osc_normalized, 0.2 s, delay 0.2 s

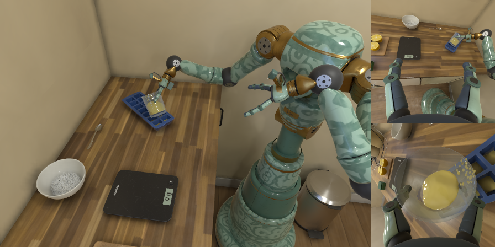R 378 -428 115, 75 20 -63, -28 -77 -57, 69, tips 0 -38 97, 0 42 97. L 339 5 363, 46 -71 -53, -78 -61 14, 83, tips 0 50 96, 0 -49 97. Camera 778 318 757, -44 -59 -68, -80 60 0

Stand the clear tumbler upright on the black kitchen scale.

[0.002, 0.036, -0.006, -0.119, 0.005, -0.001, -0.29, 0.000, 0.000, 0.000, 0.000, 0.000, 0.000, 0.000, 0.000, 0.000, 0.000, 0.000, 0.000, -1.00, 0.000, 0.000, 0.000, 0.000, 0.000, 0.000]
